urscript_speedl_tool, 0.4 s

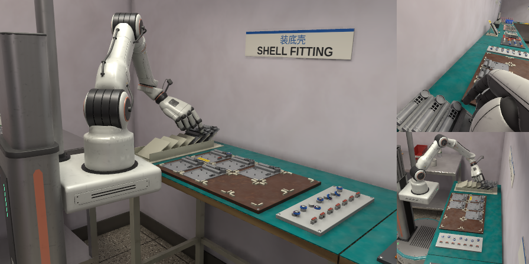R -25 371 1646, 37 86 34, 73 -5 -68, 66, tips 22 7 176, 21 126 178, 9 62 105, -14 57 94, -31 56 84. Base. Camera 456, 0 23 97, 100 -2 0

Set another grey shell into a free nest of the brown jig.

speedl(in_tool([-0.001, -0.001, 0.029, 0.01, -0.01, 0.01]), a=5)
rq_move(142)
set_thumb([0.000, 0.001, 0.000])
set_index([0.000, -0.015, 0.000])
set_middle([0.000, 0.000, 0.000])
set_ring([0.000, 0.000, 0.000])
set_little([0.000, 0.000, 0.000])
set_base([0.000, 0.000, 0.000])
